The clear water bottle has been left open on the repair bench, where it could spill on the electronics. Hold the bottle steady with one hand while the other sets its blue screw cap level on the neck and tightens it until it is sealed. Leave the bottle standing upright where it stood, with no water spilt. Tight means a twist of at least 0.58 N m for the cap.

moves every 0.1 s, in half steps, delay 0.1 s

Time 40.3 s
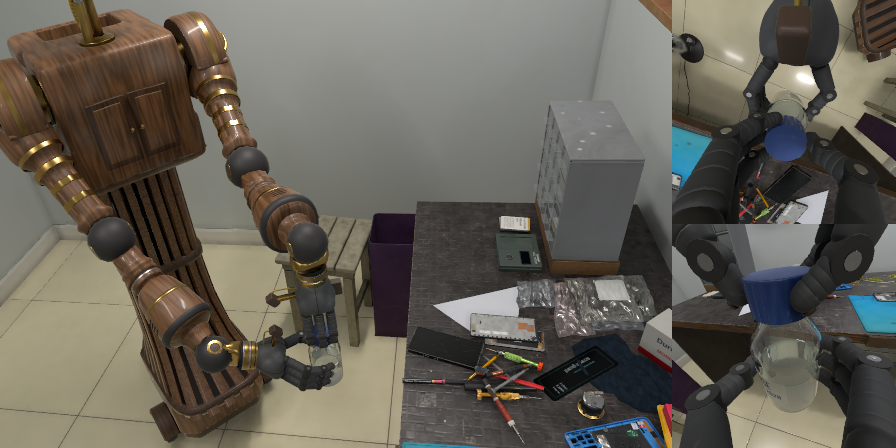C535 R468732452594529515515504401063t500464645i523543646m500545646r477545646e357671492 L470710451500600498493502600040t500531645i523489646m500474646r477483646e431653528

L497502503500600500500
L497500503498598501500
L499500502498598501500
L499500504499598498500
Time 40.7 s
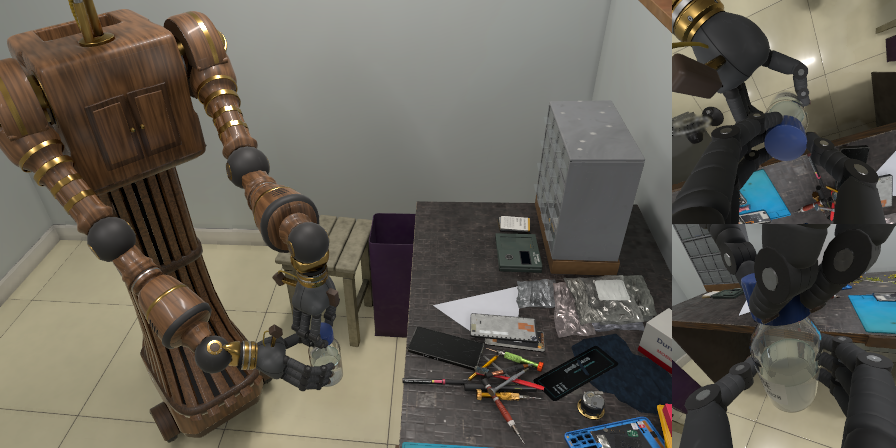C535 R468732452594529515515504401063t500464645i523543646m500545646r477545646e357671492 L469710451498600499563502578040t500531645i523489646m500474646r477483646e431654528

L499500504499598498500
L499500502500598500500
L501500502500600500500
L501502502500600500500
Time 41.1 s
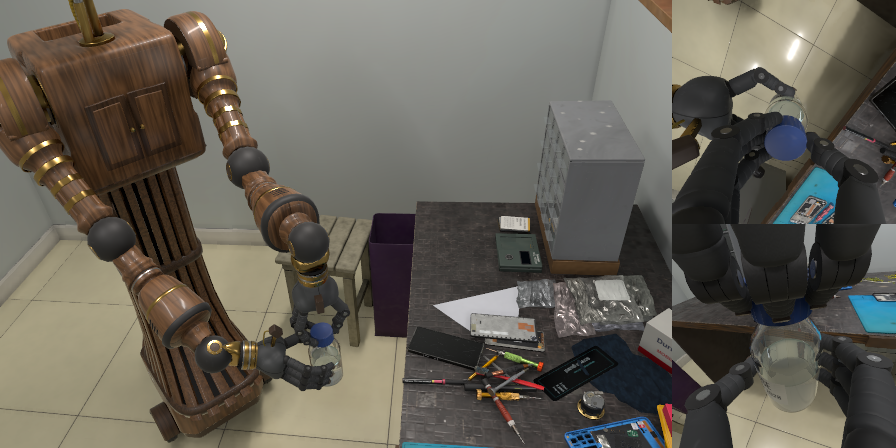C535 R468732452594529515515504401063t500464645i523543646m500545646r477545646e357671492 L469710452499600500599502514040t500531645i523489646m500474646r477483646e431654528

L501502504500598500500
L503500503500590500500
L501500502500574500500
L501500502500552500500
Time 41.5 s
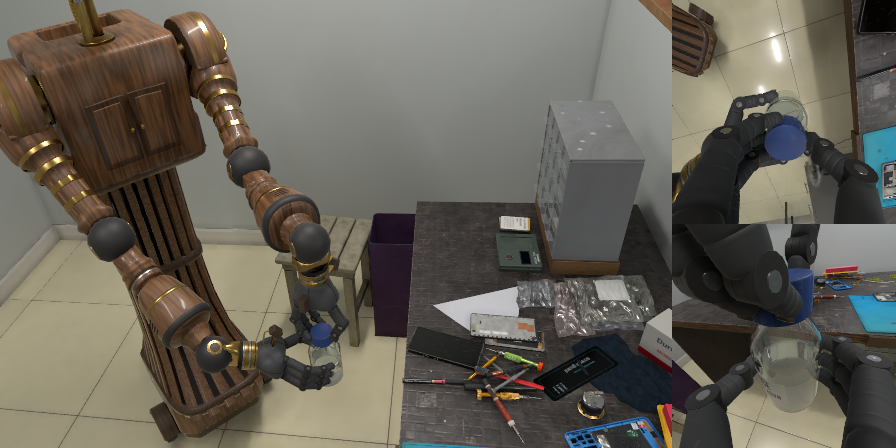C535 R468732452594529515515504401063t500464645i523543646m500545646r477545646e357671492 L470710452499600501583502444040t500531645i523489646m500474646r477483646e432653528

L499500502500526500500
hold
hold
L499500498t500476492i500510496m500514496r500514495
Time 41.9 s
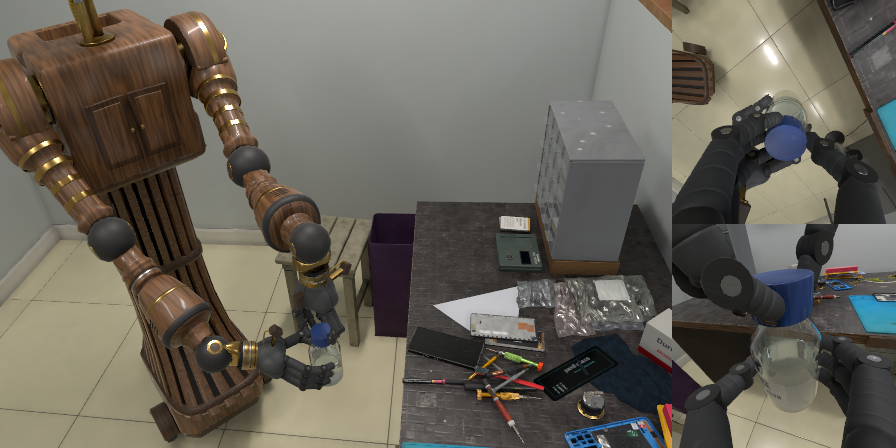C535 R468732452594529515515503401063t500464645i523543646m500545646r477545646e357671492 L470710452499600501567502426040t500531645i523489646m500474646r477483646e432653528

L498500494t500490498i500504499m500506499r500506498
Lt500501500i500499500m500499500r500499500
L499498498498496501500t500502500i500499500m500498500r500499500
L499498498498476501500t500503500i500498500m500498500r500498500
